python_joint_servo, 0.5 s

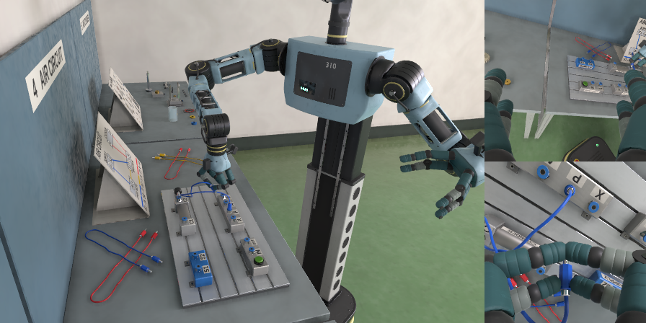R joints 72 37 -94 99 75 -79 -29, 445 -128 986, -3 -1 -100, -5 100 -1, 0, tips 19 -5 107, 19 5 107, -19 12 107, -19 -11 108. L joints -24 37 61 115 -74 89 -122, 374 433 1216, 68 -59 -44, -52 -81 28, 112, tips 19 66 131, 19 -66 131, -19 -66 131, -19 66 131. Torso joints 861. Base. Camera 1127 589 1586, -66 -60 -45, -68 73 4
right.servo_j([1.264, 0.651, -1.634, 1.723, 1.307, -1.387, -0.513])
right.gripper.move(0.000)
right.move_thumb(0.019, -0.005, 0.107)
right.move_index(0.019, 0.005, 0.107)
right.move_middle(-0.019, 0.012, 0.107)
right.move_ring(-0.019, -0.011, 0.108)
left.servo_j([-0.414, 0.644, 1.066, 2.002, -1.300, 1.546, -2.127])
left.gripper.move(0.112)
left.move_thumb(0.019, 0.066, 0.131)
left.move_index(0.019, -0.066, 0.131)
left.move_middle(-0.019, -0.066, 0.131)
left.move_ring(-0.019, 0.066, 0.131)
torso.move(0.861)
base.move(0.000, 0.000, 0.000)

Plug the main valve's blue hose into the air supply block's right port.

right.servo_j([1.244, 0.308, -1.674, 1.298, 1.030, -1.170, -0.393])
right.move_thumb(0.019, 0.002, 0.101)
right.move_index(0.019, -0.006, 0.098)
right.move_middle(-0.019, -0.001, 0.097)
right.move_ring(-0.019, 0.002, 0.098)
left.servo_j([-0.414, 0.644, 1.067, 2.001, -1.298, 1.548, -2.128])
